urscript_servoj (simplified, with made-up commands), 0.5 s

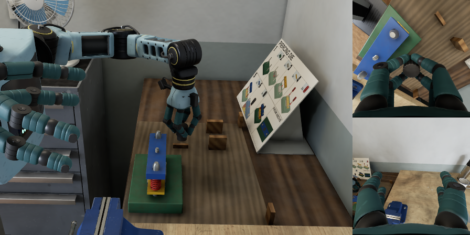R joints 16 63 71 143 -81 104 -60, 305 -345 500, 94 16 -29, 16 -99 -4, 112, tips 19 -66 131, 19 66 131, -19 66 131, -19 -66 131. L joints 74 48 -69 109 -98 101 101, 456 185 166, 1 0 -100, 72 69 1, 1, tips 20 7 130, 19 -10 130, -19 -8 130, -19 9 129. Torso joints 706. Base. Camera 418 -717 704, 2 87 -48, 100 0 3
right: servoj([0.2791, 1.1028, 1.2430, 2.4914, -1.4193, 1.8081, -1.0406])
right: rq_move(0)
right: set_thumb([0.019, -0.066, 0.131])
right: set_index([0.019, 0.066, 0.131])
right: set_middle([-0.019, 0.066, 0.131])
right: set_ring([-0.019, -0.066, 0.131])
left: servoj([1.2959, 0.8421, -1.2064, 1.8967, -1.7085, 1.7653, 1.7696])
left: rq_move(253)
left: set_thumb([0.020, 0.007, 0.130])
left: set_index([0.019, -0.010, 0.130])
left: set_middle([-0.019, -0.008, 0.130])
left: set_ring([-0.019, 0.009, 0.129])
set_torso([0.706])
set_base([0.000, 0.000, 0.0000])

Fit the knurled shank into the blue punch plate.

left: servoj([1.3690, 0.7865, -1.2394, 2.0965, -1.6074, 1.8001, 2.6290])
left: rq_move(255)
left: set_thumb([0.019, -0.005, 0.124])
left: set_index([0.019, 0.009, 0.120])
left: set_middle([-0.019, 0.010, 0.120])
left: set_ring([-0.019, -0.008, 0.120])
set_base([0.000, 0.000, -0.0003])
